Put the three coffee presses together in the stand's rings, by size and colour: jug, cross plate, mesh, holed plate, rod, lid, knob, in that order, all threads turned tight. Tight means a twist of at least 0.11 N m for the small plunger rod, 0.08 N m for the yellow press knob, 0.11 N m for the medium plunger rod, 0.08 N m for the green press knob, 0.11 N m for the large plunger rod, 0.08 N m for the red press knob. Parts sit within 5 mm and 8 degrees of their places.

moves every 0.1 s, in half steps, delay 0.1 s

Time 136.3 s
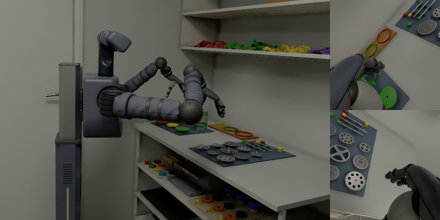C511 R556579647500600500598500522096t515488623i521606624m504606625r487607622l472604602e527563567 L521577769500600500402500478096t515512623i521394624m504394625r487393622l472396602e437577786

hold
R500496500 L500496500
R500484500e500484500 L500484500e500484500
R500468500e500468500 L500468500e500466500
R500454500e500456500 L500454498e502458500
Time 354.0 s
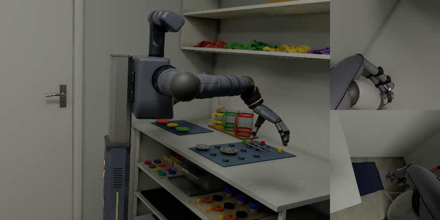C511 R600582558500600500596500471096t515488623i521606624m504606625r487607622l472604602e517532510 L592580852592532522523500403000t515462624i524447626m506448625r490457556l478458551e497589765

L500514500
L504514501499500502500
L510514500499500504500
L517512502498500511500
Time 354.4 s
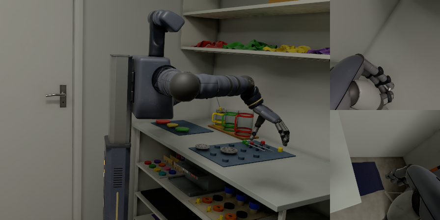C511 R600583558500600500596500471096t515488623i521606624m504606625r487607622l472604602e517532510 L592583852592533521523500403000t515462624i524447626m506447625r490457556l478458551e496590765

L525510502495500515500
L528508504496500517500
L530510503496500519500
L530510505496500519500
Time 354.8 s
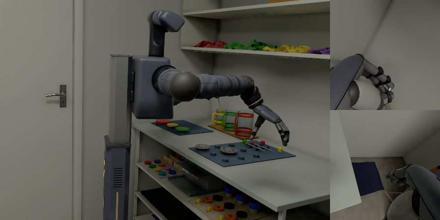C511 R600583558500600500596500471096t515488623i521606624m504606625r487607622l472604602e517532510 L597586853588542520523500403000t515462624i524447626m506448625r490457556l478458551e502586766

L528510506496500517500
L525516502497500515500
L521524501497500513500
L513540501
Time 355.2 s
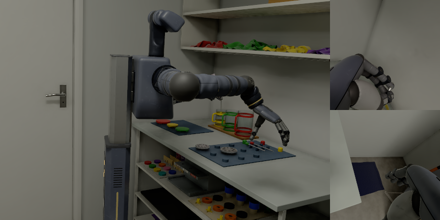C511 R600583558500600500596500471096t515488623i521606624m504606625r487607622l472604602e517532510 L602590854582554519523500403000t515462624i524447626m506448625r490457556l478458551e510581767

L504550501499500502500
L500554500
L500548500t500492497
L500538500
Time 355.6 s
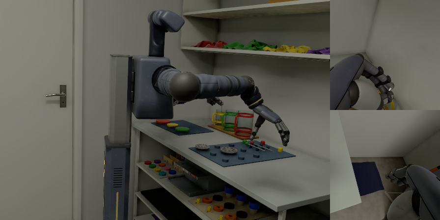C511 R600583558500600500596500471096t515488623i521606624m504606625r487607622l472604602e517532510 L604600854580557518523500403000t515462624i524447626m506447625r490457556l478458551e513581765

L500526500
L500514500
hold
hold
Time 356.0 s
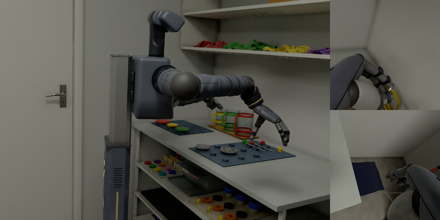C511 R600583558500600500596500471096t515488623i521606624m504606625r487607622l472604602e517532510 L604606854580557518523500403000t515462624i524447626m506448625r490457556l478458551e514582764

hold
Lt501495498m500502499
Lt500498500i500501500m500501500
Lt500501500i500499500m500499500
Lt500502500i500498500m500497500
Lt500503500i500497500m500496500
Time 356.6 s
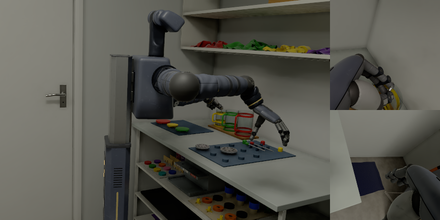C511 R600583558500600500596500471096t515488623i521606624m504606625r487607622l472604602e517532510 L604606854580557518523500403001t515463624i524446626m506447625r490457556l478458551e514582764

Lt500504500i500496500m500495500
Lt500512500i500486499m500486500r500500503l500500503
Lt500510500m500487500r500501504l500501503
Lr500502507l501502506
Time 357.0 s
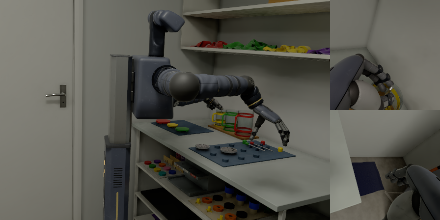C511 R600583558500600500596500471096t515488623i521606624m504606625r487607622l472604602e517532510 L604606854580557518523499403013t515468624i524440626m506441625r490457557l478458551e514582764

Li500497500r499501504l500501503
Lr499499503l500500503
Lr500500502l500500502
Lr500500502
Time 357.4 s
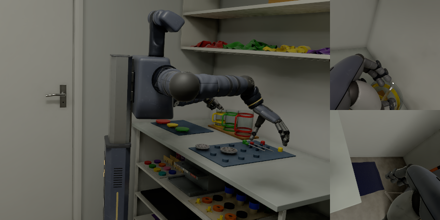C511 R600583558500600500596500471096t515488623i521606624m504606625r487607622l472604602e517532510 L604606854580557518523499403029t515475624i524431625m506431625r490458563l478460557e514582764

hold
L500496500r500501501l500500501
L500478500r500501501
L501456496500502502500e488492511
L508444471501508514500r500500501l501501501
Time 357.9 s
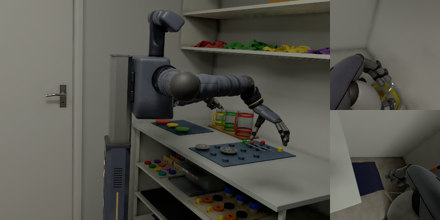C511 R600583558500600500596500471096t515488623i521606624m504606625r487607622l472604602e517532510 L604604854580557518523499403030t515475624i524431625m506431625r490459565l478460559e514582764

L515448443502518526500r500500501
L525466416502526536500
L533484398502532545500
L537492388504534550500
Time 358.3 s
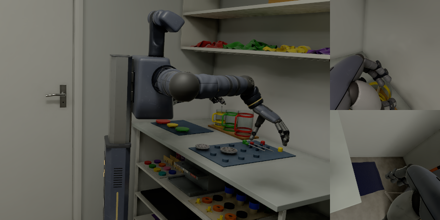C511 R600582558500600500596500471096t515488623i521606624m504606625r487607622l472604602e517532510 L607595843570570510511504401030t515475624i524431625m506431625r490460566l479461560e512580766

L537494386506534550500
L536494384510534549500
L536496383512534549500e546478485
L536498384515534548500
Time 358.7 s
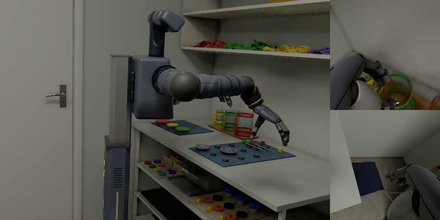C511 R600582558500600500596500471096t515488623i521606624m504606625r487607622l472604602e517532510 L614594818541591500484507402030t515475624i524431625m506431625r490460566l479461560e519578764

L538500384519534547500
L538500382523534544500
L536502383525534543500
L533508381526532541500
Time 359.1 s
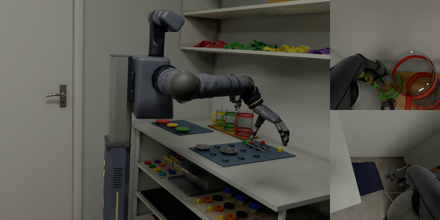C511 R600583558500600500596500471096t515488623i521606624m504606625r487607622l472604602e517532510 L621594792507599507457510410030t515475624i524431625m506431625r490460566l479461560e531574758

L533518381528532541500
L532532385530532538500
L531544388531532534500
L528558393532530529500e536508436
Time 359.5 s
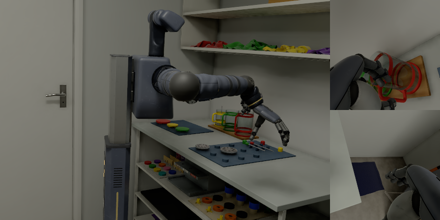C511 R600583558500600500596500471096t515488623i521606624m504606625r487607622l472604602e517532510 L628598768481594530433510426030t515475624i524431625m506431625r490460566l479461560e543573746

L526566401530528524500
L523564414529524520500
L517558424525522517500
L513544443517516512500
